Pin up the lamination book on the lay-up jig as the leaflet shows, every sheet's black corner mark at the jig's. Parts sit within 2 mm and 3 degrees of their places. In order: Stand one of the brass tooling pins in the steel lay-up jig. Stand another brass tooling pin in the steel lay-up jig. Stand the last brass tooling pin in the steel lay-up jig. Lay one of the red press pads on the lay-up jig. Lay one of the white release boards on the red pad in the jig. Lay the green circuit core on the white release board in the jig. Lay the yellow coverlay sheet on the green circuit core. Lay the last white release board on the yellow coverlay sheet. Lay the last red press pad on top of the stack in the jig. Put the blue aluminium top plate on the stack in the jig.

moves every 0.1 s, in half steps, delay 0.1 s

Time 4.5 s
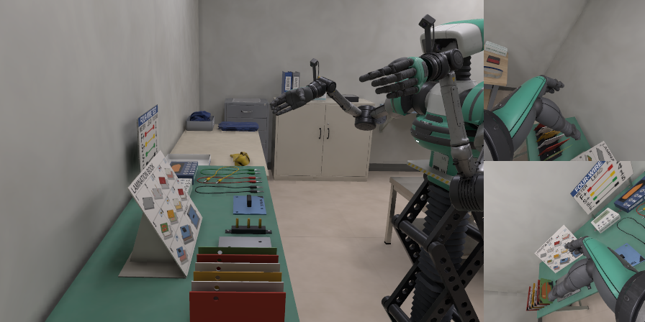C515 R549548626466521408412527539096t515488623i521606624m504606625r487607622l472604602e647571706 L575514477404528506509508599096t515512623i521394624m504394625r487393622l472396602e650584492

R500484500e507464505 L498486500e490490531
R500496500e505484505 Le489500524
hold
hold
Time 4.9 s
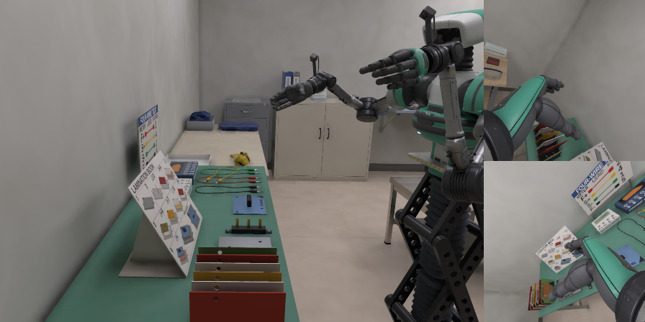C515 R548545625466521409412527539096t515488623i521606624m504606625r487607622l472604602e648566707 L574512477404528506509508599096t515512623i521394624m504394625r487393622l472396602e649583497

L500496500
hold
hold
B504503502
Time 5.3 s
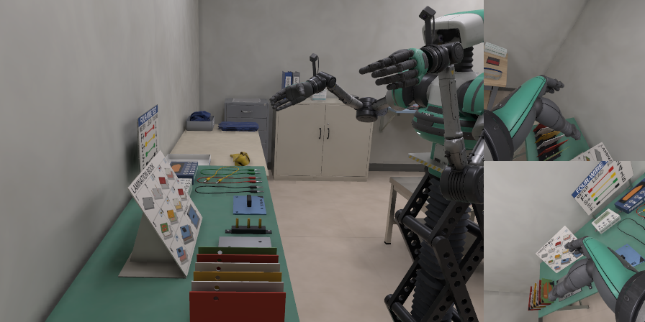C515 R548545625466521409412527539096t515488623i521606624m504606625r487607622l472604602e647566707 L574512477404528506509508599096t515512623i521394624m504394625r487393622l472396602e648583497

B509506505
B514510508
B519514511
B524518513
